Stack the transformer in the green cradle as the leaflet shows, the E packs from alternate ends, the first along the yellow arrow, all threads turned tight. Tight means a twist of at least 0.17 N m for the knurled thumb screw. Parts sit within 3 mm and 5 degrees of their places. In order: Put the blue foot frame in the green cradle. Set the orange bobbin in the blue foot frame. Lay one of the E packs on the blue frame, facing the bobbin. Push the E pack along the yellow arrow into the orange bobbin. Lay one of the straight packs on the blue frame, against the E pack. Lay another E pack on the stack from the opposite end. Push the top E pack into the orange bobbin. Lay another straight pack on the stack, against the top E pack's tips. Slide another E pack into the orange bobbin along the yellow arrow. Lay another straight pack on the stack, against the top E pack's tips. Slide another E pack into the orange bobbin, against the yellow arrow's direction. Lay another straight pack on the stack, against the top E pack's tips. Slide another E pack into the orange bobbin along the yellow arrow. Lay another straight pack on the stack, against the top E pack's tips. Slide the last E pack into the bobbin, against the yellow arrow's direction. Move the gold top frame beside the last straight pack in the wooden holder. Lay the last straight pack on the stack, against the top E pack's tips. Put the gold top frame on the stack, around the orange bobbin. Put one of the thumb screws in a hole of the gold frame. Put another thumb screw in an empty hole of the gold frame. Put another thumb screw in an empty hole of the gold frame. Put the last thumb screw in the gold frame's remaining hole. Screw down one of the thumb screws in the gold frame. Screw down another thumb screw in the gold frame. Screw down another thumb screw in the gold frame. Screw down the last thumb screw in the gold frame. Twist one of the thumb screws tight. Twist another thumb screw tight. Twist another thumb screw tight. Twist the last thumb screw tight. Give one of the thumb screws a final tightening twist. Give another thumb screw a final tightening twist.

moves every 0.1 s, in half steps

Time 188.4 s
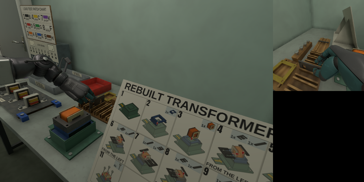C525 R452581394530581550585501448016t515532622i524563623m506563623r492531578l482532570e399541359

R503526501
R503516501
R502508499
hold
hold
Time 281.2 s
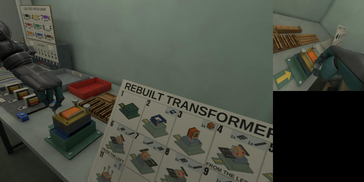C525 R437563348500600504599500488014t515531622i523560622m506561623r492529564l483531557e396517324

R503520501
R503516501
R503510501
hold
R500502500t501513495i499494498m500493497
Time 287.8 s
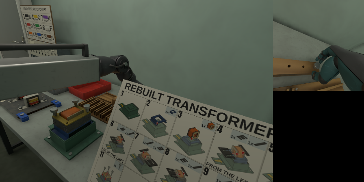C525 R507584400501600500588500547034t515523622i524572623m506572623r492531578l482532570e467534365

Rt500504500m500495500
Rt500504500i500496500m500495500
Rt500503500i500496500m500495500
Rt500503500i500496500m500495500
Rt500503500i500496500m500495500
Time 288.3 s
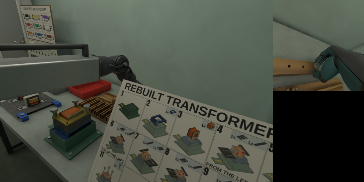C525 R507584400501600500588500547022t515528622i524565623m506564623r492531578l482532570e467534365

Rt500504500i500496500m500494500
Ri500496500m500494500
Rt500504500i500496499m500499499
Rt500499500i500496499m500500499
Rt500503499i500499500m500496498
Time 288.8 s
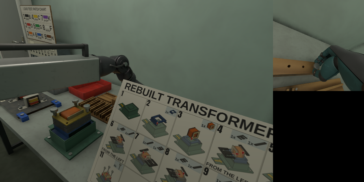C525 R507584400501600500588500547017t515529622i524562622m506562623r492531578l482532570e467534365

Rt501510497i499496500m500492498r500499497l500500498
Rt501514496i499494499m500490497r500499496l501499496
R500496500r500499496
R500492500r500499496l502499496
R500480500r500499496l502500496
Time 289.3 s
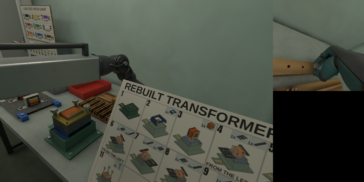C525 R507583400500600500588500547014t516531622i524560622m507560623r492530574l483531565e467534365

R500464500m499492497r500499496l501500496
R498446497r500499496l501499496
R492430491500504500500t501514495i499495499r500499496l500499496
R484418482500510500500t501516494i499494498m499491496r500499496
R472412470500514500500t501514495i499495499m500492497r500499496l500500498
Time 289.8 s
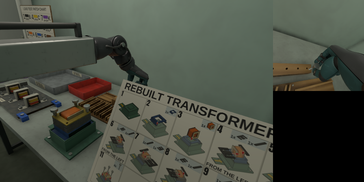C525 R505565397501600500590499543014t516531622i524561622m506560623r492529569l484530559e465519363

R463410462500516500500t501515494i498493498m500491496r500499496l500501498
R457416456498518501500t501517494i498492498m500490496r500500496
R449436447498520501500i498491498m499489495
R439462434500520500500
R429482426499520503500r500501497
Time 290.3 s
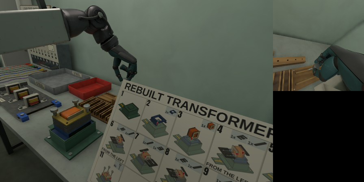C525 R490548382501600500597499526014t516531622i523560622m506559623r492528565l483531557e449503353

R424494422499520503500
R423500420498520501500
R422502419498520501500
R422502419498520501500
R422502419498520501500
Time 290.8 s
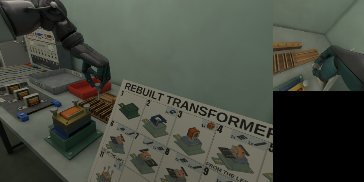C525 R470547362501600501600499509014t516531622i523560622m506559623r492529564l483531557e427503336

R425504419498520501500
R426510421498520501500
R435520432498520501500
R450536449498516501500
R470540467497512502500
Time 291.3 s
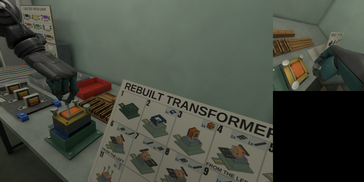C525 R451553341501600500600499490014t516531622i523560622m506559623r492529564l483531557e408508321

R486532485
R498518497
Rt500513496i499496499m500493497l501500500
hold
hold
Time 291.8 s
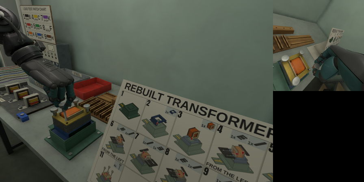C525 R450556340500600499599500488014t515531622i523560622m507559623r493529564l483531556e407511320

hold
hold
R501502502
hold
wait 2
R506502501500500504500
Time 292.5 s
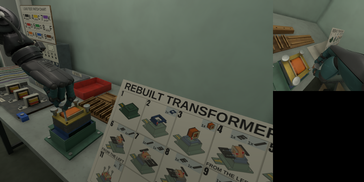C525 R450556340500600499599500489014t515531622i523560622m507559623r493529564l483531556e407511320

R507506500
R507508500500500504500
R504512500500500504500
R503516501
R503520501
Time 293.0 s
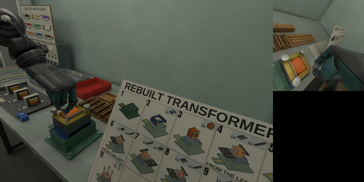C525 R451559340496600499599504489014t515531622i523560622m507559623r493529564l483531556e409513320

R503522501
R500524500
R500524500
R501520502
R503516501
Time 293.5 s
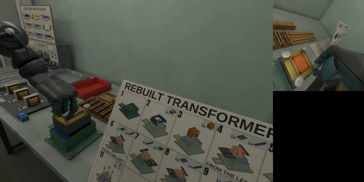C525 R451565340497600499599503489014t515531622i523560622m507559623r493529564l483531556e409518320

R503510501
R501504502
R501502502
hold
Rt501516495i500495499m499492497l500500501
Rt501513496i500496499m499493498
Rt500504499i500499500m500498499r500500499l500500501
Rt500499500i499500500m501500500r500500501l501500500
Rt500499500i499501500m501501500r500500501
Rt500499500r500500499
Rt500499500i500501501m500501500r500500499
Rt500497499i500503500m500503499
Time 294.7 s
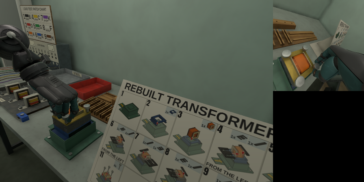C525 R451567340496600499599503488018t515529622i523562623m507561624r493529564l483531556e409519320

Rt500493500i500511501m500509499r499500503l500499503
Rt500491500i500512500m499515498l499500509
Rt500494500i500508499m499510499r499501509l499500507
Rt500499500i500503499m499504500l500500507
Rl500502507
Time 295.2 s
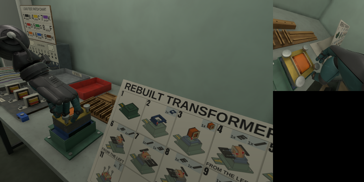C525 R451567340496600499599503489038t515521622i523573623m506574622r492530572l482531564e409519320

Rr500501503
Rr500501503l500502505
R503498501r500501503l500501502
R503490501l500500502
R500482500
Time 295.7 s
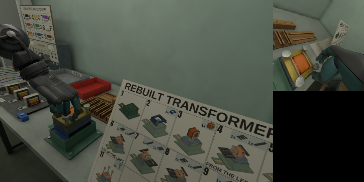C525 R451566340496600500599503489036t515522622i523573623m506573623r492531577l482532569e409518320

R500478500
R503480501
R503488501
hold
hold
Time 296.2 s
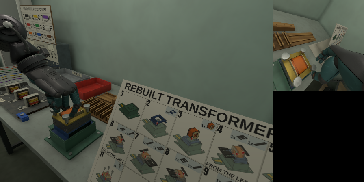C525 R451562340496600500599503489036t515522622i523573623m506573623r492531578l482532570e409515320

R501490502t500502500m500498500
R501480502t500505500i500496500m500495500
R503478501t500508500i500493500m500492500
R503480501t500510500i501490500m500490500
R503488501t500511500i501490500m500489500
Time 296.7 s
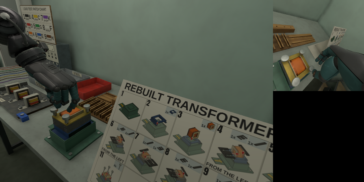C525 R451557340496600500599503489022t515529622i523567623m506566623r492531578l482532570e409511320

Rt500504500i500491499m500495500
Rt500503500i500496500m500496500
Rt500502500i500497500
R500500500i500499500
Rt500505498i499499500m500496499
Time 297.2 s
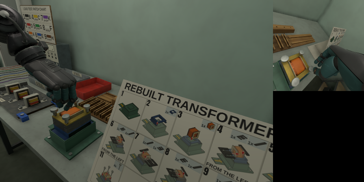C525 R451557340496600499599503489008t515536622i524559622m506559623r492531578l482532570e409511320

R501490502t500501500i500499500m501500500e500490500
R503476501e500476500
R503462501e500462500
R503456501e500456500
R501458502e500458500
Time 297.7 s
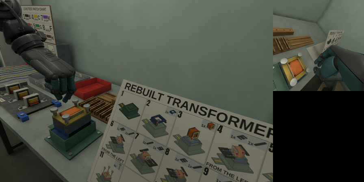C525 R451549340496600499599503489006t515537622i524558622m507558623r492531578l482532570e409503320

R501464502e500464500
R501468502e500468500
R503472501e500470500
R503468501e500466500
R502472499e499470498
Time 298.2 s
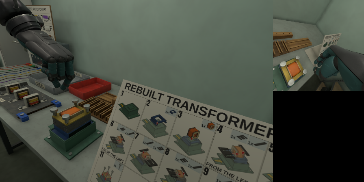C525 R451539340496600499599503489006t515537622i524558622m507558623r492531578l482532570e409493320

Re499486498
R501498502
hold
hold
hold
hold
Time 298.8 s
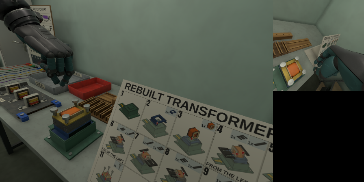C525 R451537340496600499599503489006t515537622i524558622m507558623r492531578l482532570e409491320

B492500500
B478500500
B468500500
B469500500
B480500500
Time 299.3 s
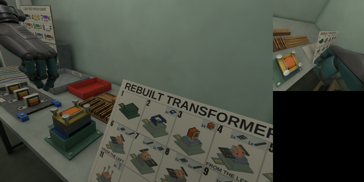C525 R444537329497600500599503489006t515537622i524558622m507558623r492531578l482532570e403491310

hold
hold
hold
hold
hold
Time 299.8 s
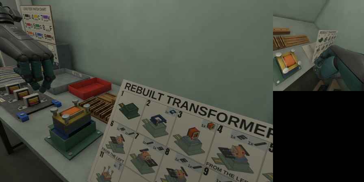C525 R444537329496600499599503489006t515537622i524558622m507558623r492531578l482532570e402491309

R502500499
hold
hold
R503508505500484500500
R505516509500462500500
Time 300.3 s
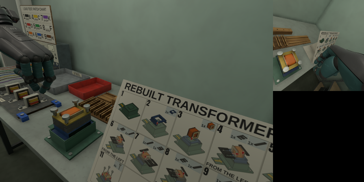C525 R444539329496600499600503498006t515537622i524558622m507558623r492531578l482532570e402492308

R510530513502432499500
R513540518503406501500
R513546520503392501500
R514548522504388500500
R516548523506386499500
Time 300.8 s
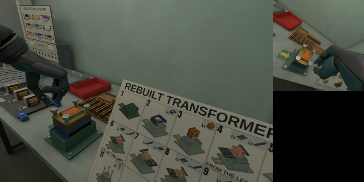C525 R447550334498600498561503579006t515537622i524558622m507558623r492531578l482532570e413501295

R518548522506386499500
R518546522504388500500
R515542521504396500500
R512532516504422500500
R508520509503450501500
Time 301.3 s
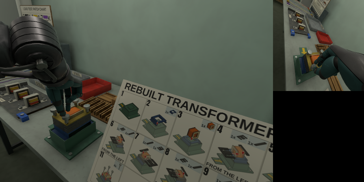C525 R450561339501600501476500597006t515537622i524558622m507558623r492531578l482532570e438511298

R503510505501474502500
hold
hold
R501500502
R501502502
R501510502500498500500
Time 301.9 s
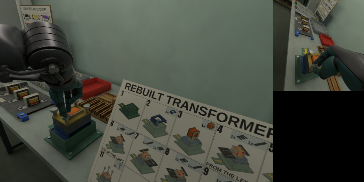C525 R451562340500600501469499595006t515537622i524558622m507558623r492531578l482532570e442512299

R500518500500506500500
R500514500498548501500
R499508498498592501500m499500501
R499508498497610499500
R500510500497614499500
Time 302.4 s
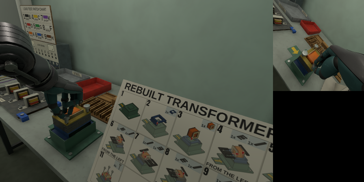C525 R450564340500600500536500593006t515537622i524558622m506558622r492531578l482532570e427513296

R498510501500612500500
R498510501500608500500
R498510501498606501500m500501501
R499510503498608501500
R499510503498612501500
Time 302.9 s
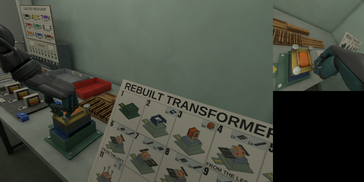C525 R450564340499600501599501517006t515537622i524558622m506557622r492531578l482532570e408513309

R500510504498614501500m501501501
R500510504498616501500
R502510503498616501500m501502502
R502510503498616501500
R501508506499616503500
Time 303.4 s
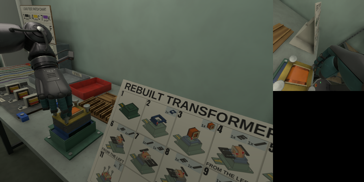C525 R450564340500600501559501420005t515537622i524558622m507556622r492531578l482532570e414514336

R501504506499582503500m500504503
R502498503
R501496502498472501500
R500498500500420500500m499503501
R499500498500392500500m499501500
